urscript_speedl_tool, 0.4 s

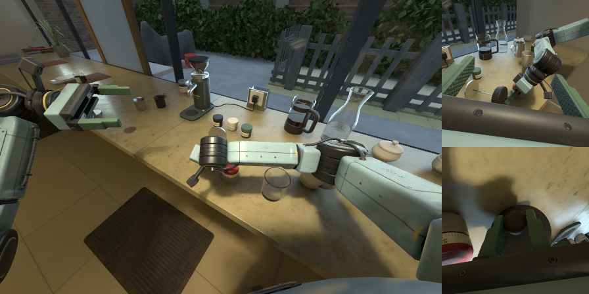R -56 435 390, -18 81 56, -91 -35 21, 30. L -244 178 347, 99 7 16, 14 19 -97, 110. Camera 488, 0 67 74, 100 0 0

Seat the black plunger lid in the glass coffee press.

speedl(in_tool([-0.008, 0.005, -0.013, -0.02, -0.01, 0.12]), a=5) # right
rq_move(254) # right
speedl(in_tool([0.000, 0.000, 0.000, 0.00, 0.00, 0.00]), a=5) # left
rq_move(0) # left
